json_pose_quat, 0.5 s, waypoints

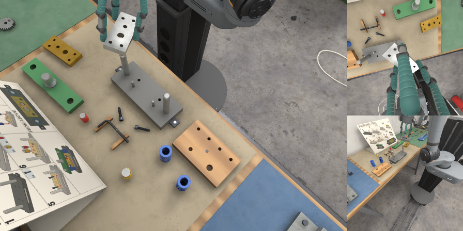R 25 -418 1079, -9 -20 -98, -86 -48 18, 73. Base. Camera 405 -645 1564, -24 31 -92, 71 70 5
{"arm": {"position": [0.025, -0.418, 1.079], "rotation": [0.108, 0.861, -0.497, 0.009], "gripper": 0.073}, "base": [0.000, 0.000, 0.000]}

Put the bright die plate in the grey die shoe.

{"arm": {"position": [0.074, -0.430, 1.094], "rotation": [0.044, 0.976, -0.215, -0.006], "gripper": 0.065}}
